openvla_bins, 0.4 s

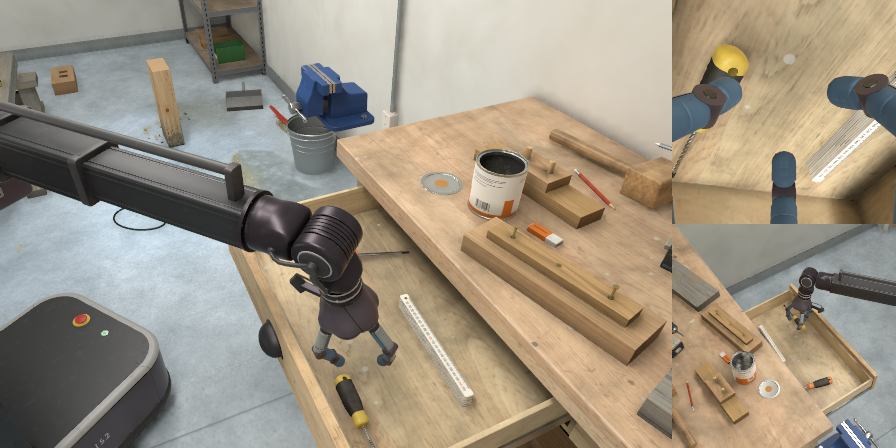R 38 193 801, 20 69 70, 89 -43 17, 61, tips 0 -38 147, 33 19 146, -33 19 146. Camera 1406, 0 -79 -61

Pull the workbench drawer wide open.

122 140 111 99 96 173 109 128 128 128 128 128 128 128 128 128
